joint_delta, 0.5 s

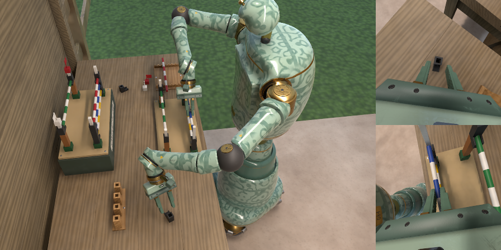R joints 105 25 -110 121 -109 49 -6, 363 29 132, 1 50 -86, 100 -1 0, 11. L joints 91 46 -104 73 111 -116 0, 512 447 66, -19 46 -87, 92 38 0, 38. Torso joints 349. Base. Camera 517 1054 1188, -9 -67 -74, -99 14 0

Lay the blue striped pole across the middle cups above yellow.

R482494489486491493496496 B500500500
